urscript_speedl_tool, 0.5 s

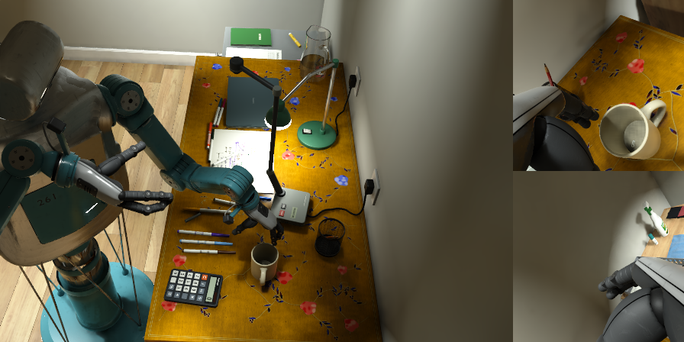R -168 711 627, 81 17 56, 49 34 -80, 96, tips 15 -12 123, 21 106 124, 4 106 125. L 42 1189 815, -23 97 3, -97 -23 8, 96, tips 15 12 123, 21 -105 124, 4 -106 125. Camera 2091, 3 74 67, 100 -4 0

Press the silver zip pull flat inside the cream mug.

speedl(in_tool([0.000, 0.000, 0.000, 0.00, 0.00, 0.00]), a=5) # right
rq_move(0) # right
set_thumb([0.000, 0.000, 0.000]) # right
set_index([0.000, 0.000, 0.000]) # right
set_middle([0.000, 0.000, 0.000]) # right
speedl(in_tool([0.015, 0.017, 0.106, -0.06, -0.07, 0.34]), a=5) # left
rq_move(0) # left
set_thumb([0.000, 0.000, 0.000]) # left
set_index([0.000, 0.000, 0.000]) # left
set_middle([0.000, 0.000, 0.000]) # left
